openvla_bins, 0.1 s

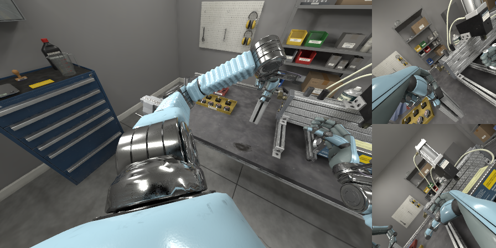R 472 6 472, -55 -57 61, 83 -38 40, 60, tips 16 51 128, 25 128 128, 6 127 128, -12 128 123, -27 131 106. L 332 -114 538, 1 75 66, -66 50 -56, 32, tips 15 -66 126, 25 -114 127, 6 -114 128, -10 -65 58, -22 -62 51. Camera 1380, 0 -73 -68

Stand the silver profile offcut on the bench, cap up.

133 129 123 128 128 128 142 128 128 128 128 128 128 128 128 128 128 128 128 128 128 128 116 124 139 129 129 128 40 128 128 128 128 128 128 128 128 128 128 128 128 128 128 128
